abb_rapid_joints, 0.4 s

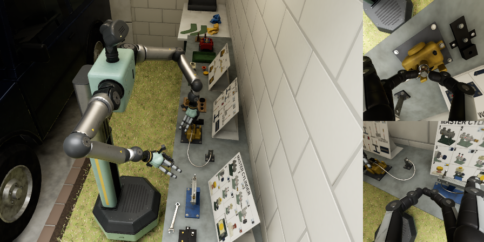R joints 20 102 -80 141 22 -15 151, 397 -298 243, 72 37 -58, 46 -89 0, 0, tips 0 -10 144, 23 93 137, 0 5 146, -23 91 138. L joints 77 35 -101 97 -72 -13 25, 494 173 112, 1 0 -100, 59 81 0, 18, tips 0 19 129, 23 -102 130, 0 -17 131, -23 -102 130. Torso joints 918. Base. Camera 491 -1292 1398, -4 76 -65, 100 7 3
T_ROB_R: MoveAbsJ [19.6,102.0,-80.1,140.6,22.1,-14.8,150.6], vmax, fine, tool0;
T_ROB_R: g_MoveTo 0.0;
T_ROB_R: Set_thumb [0.0,-10.0,144.3];
T_ROB_R: Set_index [23.0,93.3,137.0];
T_ROB_R: Set_middle [0.0,4.5,146.4];
T_ROB_R: Set_ring [-23.0,90.6,138.1];
T_ROB_L: MoveAbsJ [77.1,35.3,-101.0,97.0,-72.5,-13.0,24.9], vmax, fine, tool0;
T_ROB_L: g_MoveTo 18.0;
T_ROB_L: Set_thumb [0.0,18.7,129.4];
T_ROB_L: Set_index [23.0,-102.3,129.5];
T_ROB_L: Set_middle [0.0,-17.1,131.1];
T_ROB_L: Set_ring [-23.0,-102.3,129.5];
Set_torso [918.1];
Set_base [0.0,0.0,0.0];

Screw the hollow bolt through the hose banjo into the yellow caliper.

T_ROB_R: MoveAbsJ [19.6,101.9,-80.1,140.5,22.2,-14.8,150.6], vmax, fine, tool0;
T_ROB_R: Set_thumb [0.0,-8.7,143.8];
T_ROB_R: Set_index [23.0,96.2,134.4];
T_ROB_R: Set_middle [0.0,1.2,144.3];
T_ROB_R: Set_ring [-23.0,90.8,138.6];
T_ROB_L: MoveAbsJ [77.7,34.7,-101.9,96.7,-72.0,-12.7,75.6], vmax, fine, tool0;
T_ROB_L: g_MoveTo 18.4;
T_ROB_L: Set_thumb [0.0,18.5,129.5];
T_ROB_L: Set_index [23.0,-101.7,129.9];
T_ROB_L: Set_middle [0.0,-17.2,131.0];
T_ROB_L: Set_ring [-23.0,-102.4,129.7];
